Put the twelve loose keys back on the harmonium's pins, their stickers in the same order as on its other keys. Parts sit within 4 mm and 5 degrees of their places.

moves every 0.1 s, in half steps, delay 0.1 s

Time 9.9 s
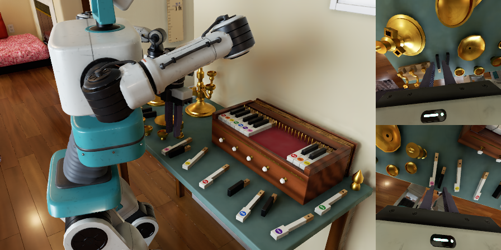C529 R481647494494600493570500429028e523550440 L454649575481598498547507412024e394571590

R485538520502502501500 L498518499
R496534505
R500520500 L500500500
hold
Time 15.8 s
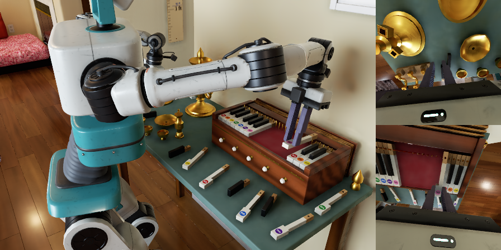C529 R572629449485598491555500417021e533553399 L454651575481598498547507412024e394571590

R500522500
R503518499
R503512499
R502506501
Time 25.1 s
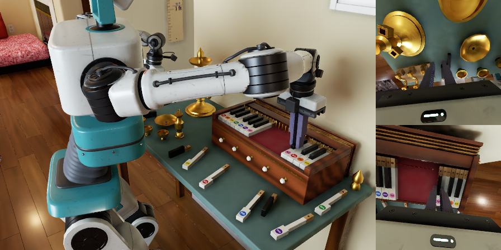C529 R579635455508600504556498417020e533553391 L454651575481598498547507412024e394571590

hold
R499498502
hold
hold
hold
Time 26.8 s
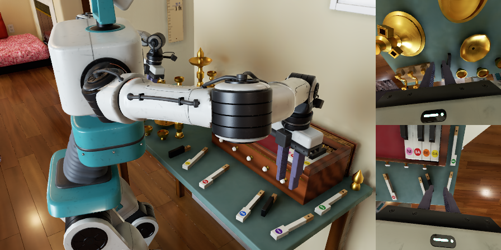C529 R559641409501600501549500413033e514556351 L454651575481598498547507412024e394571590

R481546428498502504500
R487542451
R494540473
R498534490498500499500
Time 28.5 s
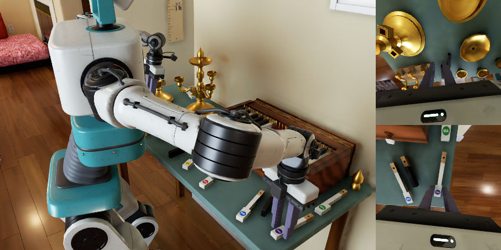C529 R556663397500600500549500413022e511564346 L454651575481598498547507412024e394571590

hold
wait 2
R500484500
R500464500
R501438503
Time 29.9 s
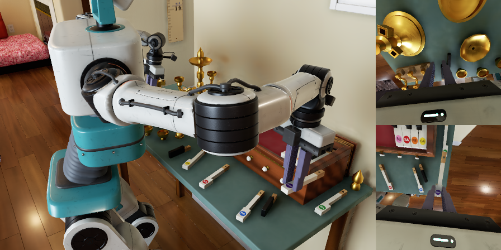C529 R561627405497600499551500414021e513552351 L454651575481598498547507412024e394571590

R531468570497496501500
R526480590497498501500e546472579
R516488603499498502500
R508496611499496502500
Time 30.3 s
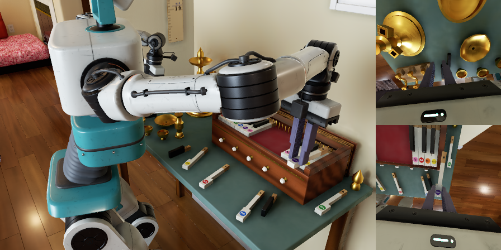C529 R567621422496600497553500415021e524547368 L454651575481598498547507412024e394571590

R504504611499496502500
R506510601
R505512587
R506514566502500501500
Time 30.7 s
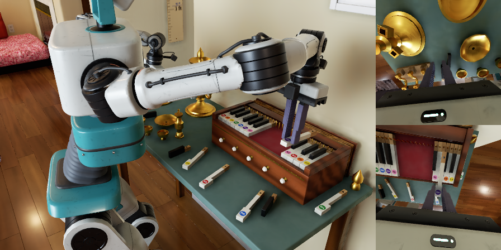C529 R568622445494600496555500416021e531547388 L454651575481598498547507412024e394571590

R506518546
R503518523
R501516507
R501514498
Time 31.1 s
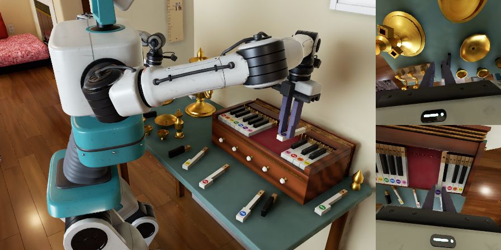C529 R569625454494600496555500416021e532550394 L454651575481598498547507412024e394571590

R501514498
R500508500
hold
hold
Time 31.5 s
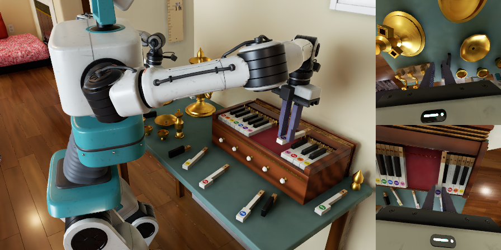C529 R569628454494600496555500416021e532550394 L454651575481598498547507412024e394571590

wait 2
R500500500
R498504499500498500500
R499508497
R501514498
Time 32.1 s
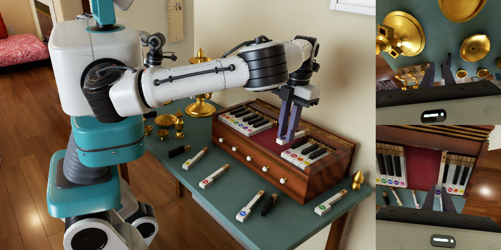C529 R569628453494600496555500417021e532550393 L454651575481598498547507412024e394571590

R500520500
R500522500e502502505
R500520500
R501516498
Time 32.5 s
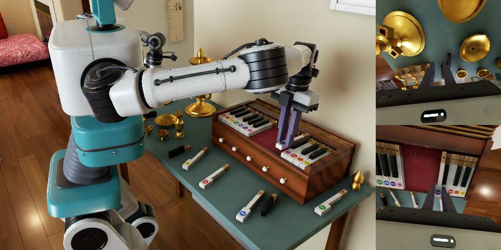C529 R569633453494600496555500417021e533552394 L454651575481598498547507412024e394571590

R501514498
R502508501500498500500
hold
R500500500
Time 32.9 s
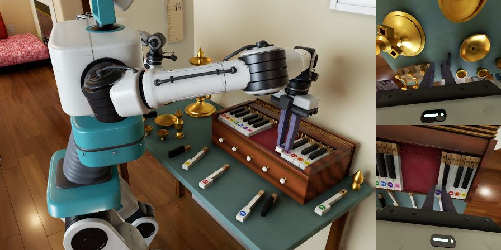C529 R569635453494600496556500417021e533553394 L454651575481598498547507412024e394571590

hold
hold
R500500500500500500510
R500500500500500500507
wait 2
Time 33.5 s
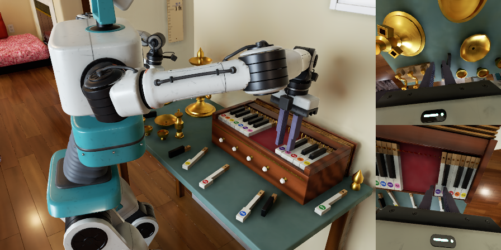C529 R569635453494600496556500417028e533553394 L454651575481598498547507412024e394571590

hold
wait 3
R500484500
R497472497
R489476484
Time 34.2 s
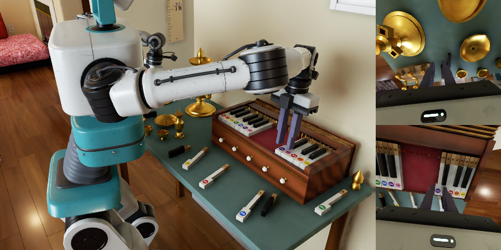C529 R569632453494600496556500417028e533551393 L454651575481598498547507412024e394571590

R478490464500500500495
R465504441
R452520420500496500500
R448536410505482493500
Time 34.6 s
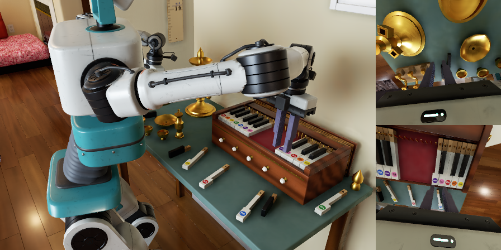C529 R563631443495600496556500417028e531550384 L454651575481598498547507412024e394571590

R451548407509464489500
R455550413511456490500
R460546421511458490500
R470540439510470493500
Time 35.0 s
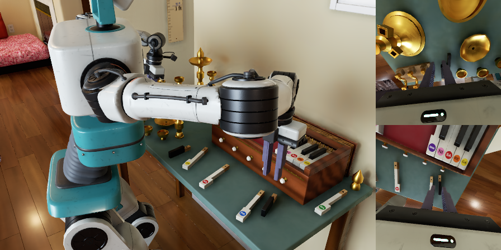C529 R553641424503600503576500435023e520555359 L454651575481598498547507412024e394571590

R482536457505484498500
R494536480
R498534495e505504504
R500520500
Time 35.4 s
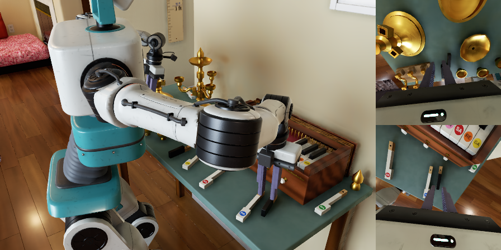C529 R549650416505600508583500444023e511560347 L454651575481598498547507412024e394571590

hold
R500500500500500500500
hold
R500502500
R502510501
R502518501
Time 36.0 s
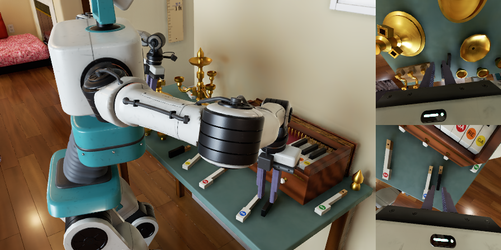C529 R549652416505600507583500444023e513560348 L454651575481598498547507412024e394571590

R501526503
R501532503
R501532503
R501528503500500500477
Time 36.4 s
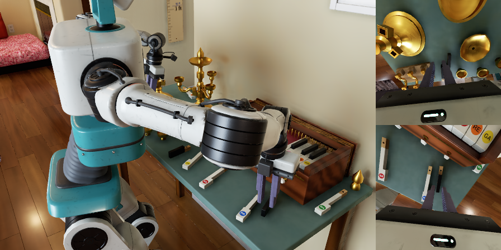C529 R550657416505600507583500444023e514562350 L454651575481598498547507412024e394571590

R502518501
R502508501
R500502500
hold
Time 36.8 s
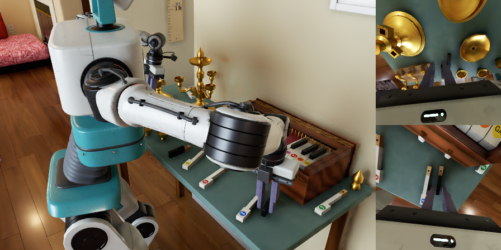C529 R550661417505600507583500444011e515563351 L454651575481598498547507412024e394571590

hold
hold
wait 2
R500482500
R498460499
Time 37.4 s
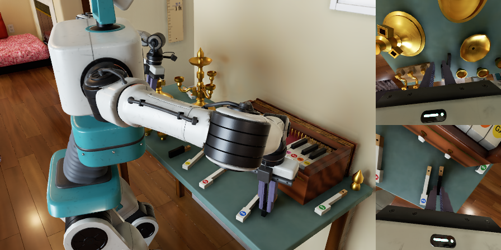C529 R550660416505600507583500444011e515563350 L454651575481598498547507412024e394571590

R498434499500504500500
R497416501500506500500e485470489
R496408509500510500500
R498408519500514500500
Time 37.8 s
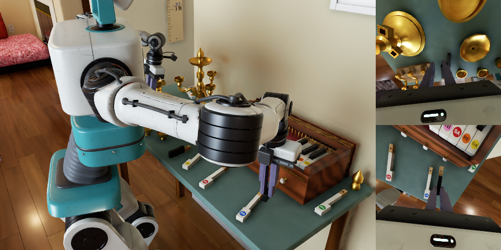C529 R549642417506600508580500440011e511557348 L454651575481598498547507412024e394571590

R502418531497516501500
R506430542497514501500
R512444553500514500500
R518454563502514501500e532462556
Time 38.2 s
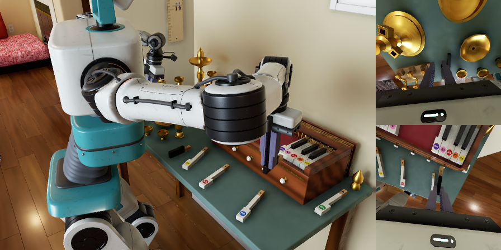C529 R550627426506600506573500431011e516551354 L454651575481598498547507412024e394571590

R532468571500516500500
R546482575500516500500
R561496579500518500500
R572504584501518498500
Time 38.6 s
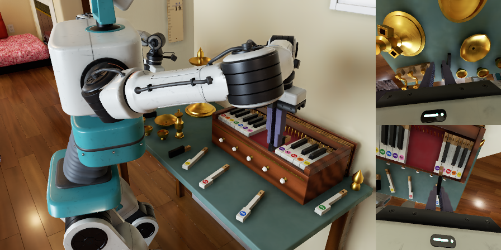C529 R558622440506600505565500424011e522546366 L454651575481598498547507412024e394571590

R569506582501516498500
R559506574501512498500
R545508557502506496500
R531512540
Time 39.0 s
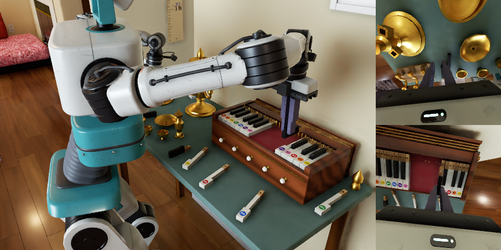C529 R573623459506600504556500417011e531547391 L454651575481598498547507412024e394571590

R516514518501502498500
R505514504
R501514498
R501514498
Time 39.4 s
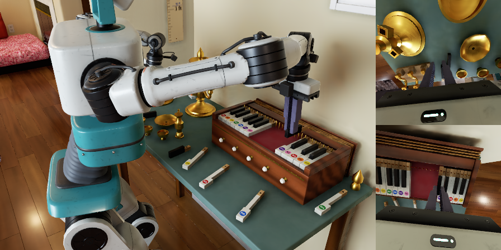C529 R575626461507600504555500417011e532549394 L454651575481598498547507412024e394571590

R501510498
hold
R500500500
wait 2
R498500499
R498502499500498500500
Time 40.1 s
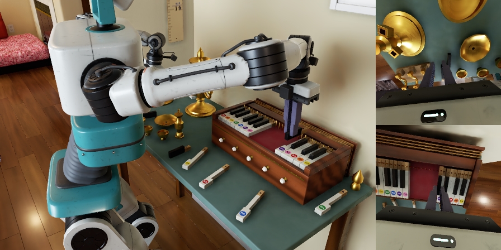C529 R575628461507600504555500417011e532550394 L454651575481598498547507412024e394571590

R500508500
R500514500
R500520500
R500522500
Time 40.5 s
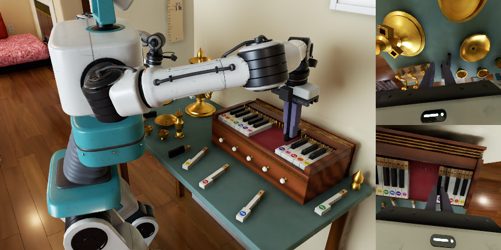C529 R575629461507600504556500417011e533551394 L454651575481598498547507412024e394571590

R499522502500502500500
R499518502500504500500
R499512502
R499506502502504501500
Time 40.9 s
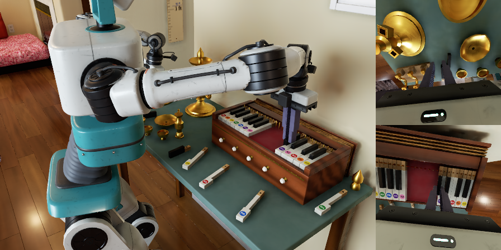C529 R575634461507600504554500416011e533553394 L454651575481598498547507412024e394571590

hold
R500500500500500500500
hold
hold
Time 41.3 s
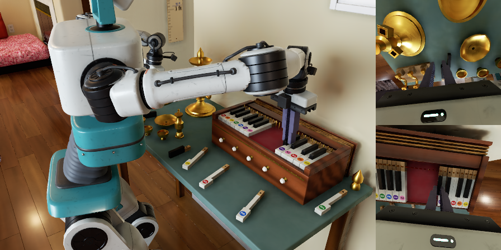C529 R575635461507600505553500415011e533553394 L454651575481598498547507412024e394571590

R500500500500500500510
R500500500500500500503
hold
hold
hold
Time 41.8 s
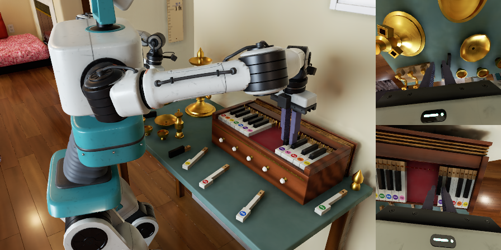C529 R575635461507600504553500415015e533553394 L454651575481598498547507412024e394571590

hold
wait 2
R500486500
R497472497e495480496
R483474484
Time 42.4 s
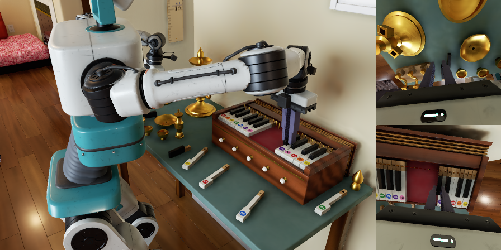C529 R575633461507600504553500415014e533551394 L454651575481598498547507412024e394571590

R466488463500498500519
R446504439499492502500
R429514419498486504500
R421524411496480505500
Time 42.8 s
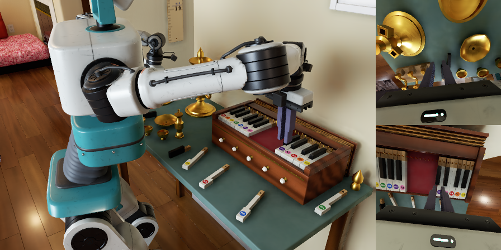C529 R565631451507600504557500418014e529549378 L454651575481598498547507412024e394571590

R420534408495478507500
R421542406495478507500e459512414
R423546407495476507500
R428544414496478505500
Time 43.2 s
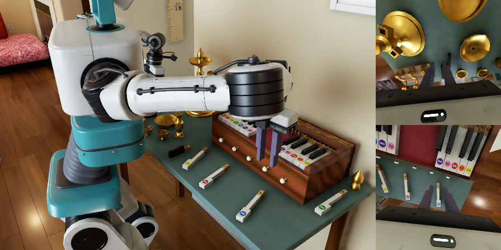C529 R550638433503600503568500426033e522551363 L454651575481598498547507412024e394571590

R437542424496484505500
R453538442497490503500
R469536460497494503500
R483536479
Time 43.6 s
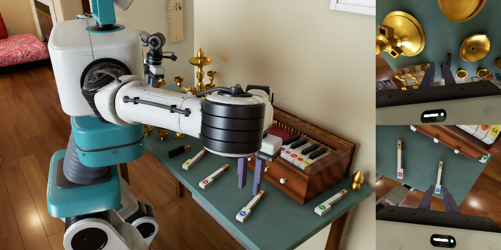C529 R537647417501600501577500436033e512557349 L454651575481598498547507412024e394571590

R494534493
R500520500
hold
hold
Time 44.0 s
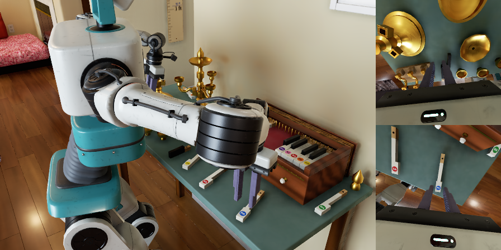C529 R534653414500600500577500437033e512560348 L454651575481598498547507412024e394571590

hold
R500508500
R500520500
R501530498
R503532499
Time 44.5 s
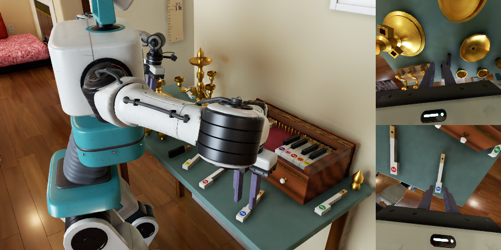C529 R534656414500600500577500437033e513561348 L454651575481598498547507412024e394571590

R502530501
R499526502501500498467e504516502
R500518500e499518497
R501510498500500500500e499508497
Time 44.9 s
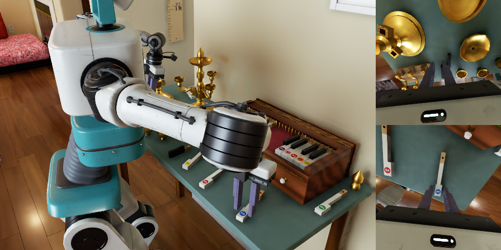C529 R535662414500600500577500437033e514563349 L454651575481598498547507412024e394571590

hold
hold
hold
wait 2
R500486500
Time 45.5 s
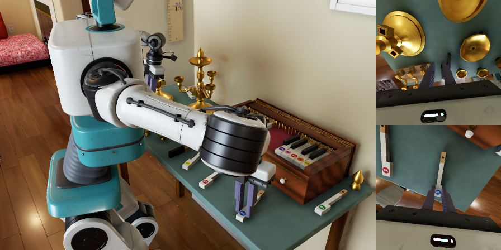C529 R535663414500600500577500437021e514564349 L454651575481598498547507412024e394571590

R500464500
R501436503
R501416507
R503412512499504502500
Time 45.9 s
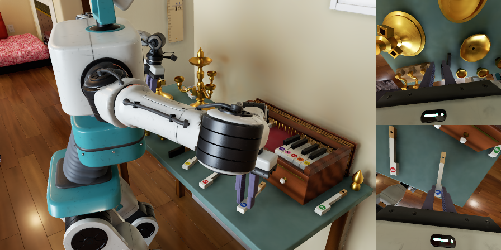C529 R535650415500600500577500437021e511561347 L454651575481598498547507412024e394571590

R505416518499508502500e504466511
R510422526497512501500e515462522
R514428537497514501500e524464535
R520438548497514501500e532464547
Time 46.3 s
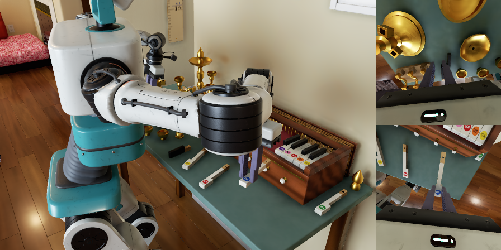C529 R537632421500600499572499430021e514553351 L454651575481598498547507412024e394571590

R529448559497514501500
R542460569499514502500
R557470579499516502500
R570484585497518501500
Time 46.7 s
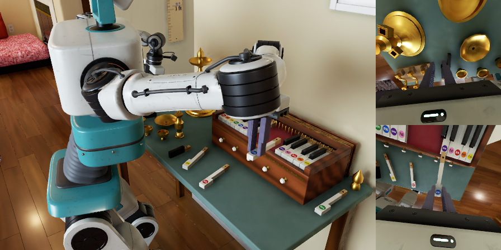C529 R546623436497600497563499423021e523547367 L454651575481598498547507412024e394571590

R575494587497518501500
R571500583500516500500e531498599
R562506573501512498500
R546512555501508498500
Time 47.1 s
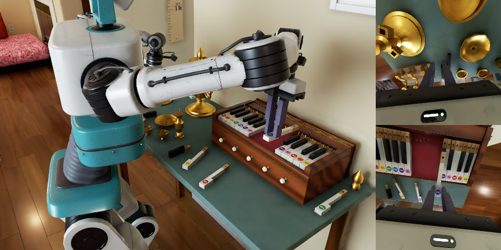C529 R561622454495600496553499415021e531547390 L454651575481598498547507412024e394571590

R532516538
R518518519
R507516505
R502514501
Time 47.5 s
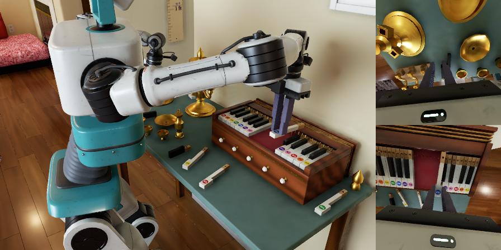C529 R565626459496600496552499415021e532549396 L454651575481598498547507412024e394571590

R501514498
hold
hold
R500500500
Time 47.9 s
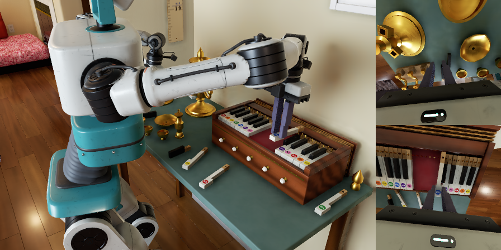C529 R565628459496600496552499415021e533550396 L454651575481598498547507412024e394571590

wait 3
R498502499500498500500
R498508499
R501514498
R500520500
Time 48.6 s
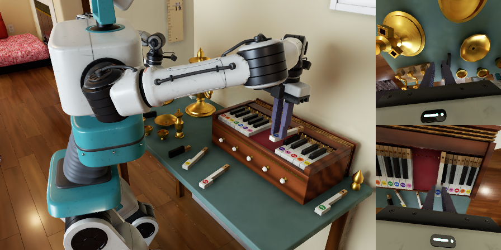C529 R565629459496600496553499415021e533551396 L454651575481598498547507412024e394571590

R500522500
R501522498500496500500
R502518495500494500500
R502512495500494500500
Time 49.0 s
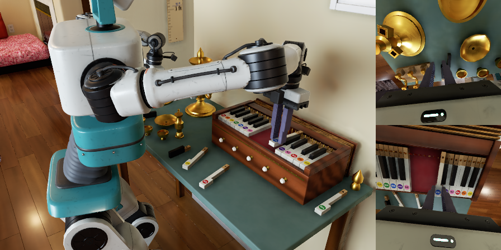C529 R565634458496600496554499416021e533553396 L454651575481598498547507412024e394571590

R503506497500494500500
R503504499
hold
hold
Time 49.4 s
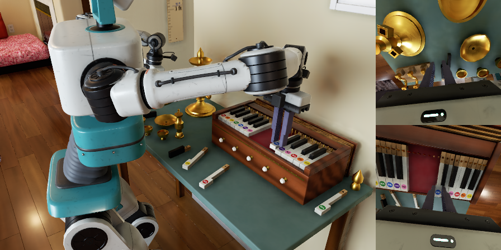C529 R566635458496600496557499418021e533554395 L454651575481598498547507412024e394571590

R500500500498500499510
R500500500497500501507
R500500500499500502500
hold
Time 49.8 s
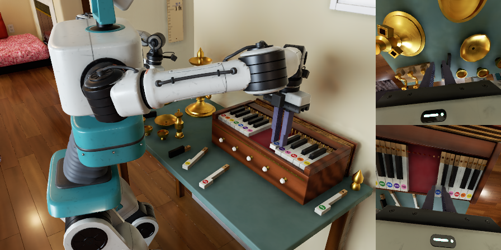C529 R566635458496600496557498418021e533554396 L454651575481598498547507412024e394571590

hold
hold
hold
hold
R500486500
